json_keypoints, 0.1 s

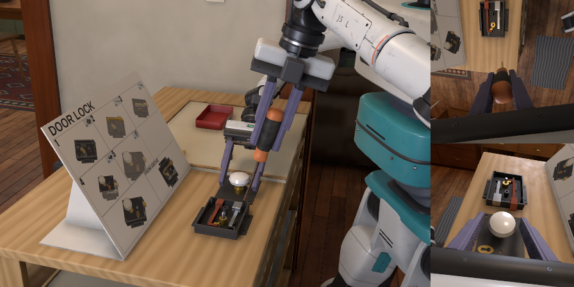R 400 -139 35, 37 73 -57, 89 -46 0, 72. L 425 131 266, 23 -7 -97, -93 29 -24, 29. Base. Camera 673 896 610, -18 -90 -40, -98 19 2
{"right": {"points": [355.3, -226.7, 103.3, 359.2, -118.2, 34.6, 441.0, -160.1, 34.6]}, "left": {"points": [396.8, 138.9, 382.1, 402.3, 137.6, 259.8, 447.5, 123.7, 271.7]}, "base": [0.0, 0.0, 0.000]}

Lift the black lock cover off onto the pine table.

{"right": {"points": [354.2, -228.7, 108.3, 358.1, -120.1, 39.6, 439.9, -162.0, 39.6]}, "left": {"points": [397.0, 138.7, 382.7, 415.2, 133.5, 263.7, 435.1, 127.4, 269.0]}}
